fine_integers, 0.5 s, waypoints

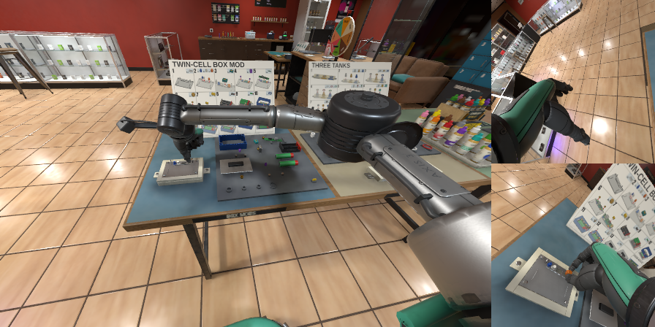R 591 39 51, 4 0 -100, 100 -9 4, 0, tips 15 36 125, 16 57 126, 6 44 68, -10 41 60, -21 40 55. L 477 359 298, 0 0 -100, -85 -53 0, 96, tips 15 12 123, 21 -106 124, 4 -106 125, -13 -107 122, -28 -104 102. Base. Head -15 33. Camera 148 -23 389, 72 -21 -66, -25 -97 4
59138,3878,5093,22991,21015,389,0,1525,3633,12462,1587,5723,12563,617,4376,6786,-965,4105,6045,-2150,4024,5473,47708,35929,29779,-27472,15220,-28,9600,1509,1198,12309,2108,-10566,12423,399,-10620,12530,-1252,-10689,12155,-2812,-10440,10220,0,0,0,-2593,5814

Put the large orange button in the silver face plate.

59046,3944,4730,22985,21014,419,22,1601,4225,12341,1622,5143,12397,612,4364,6757,-972,4121,6032,-2117,4025,5466,47714,35949,29756,-27476,15217,-26,9600,1509,1198,12309,2108,-10566,12424,399,-10620,12530,-1252,-10689,12155,-2812,-10440,10220,1,1,0,-2594,5814
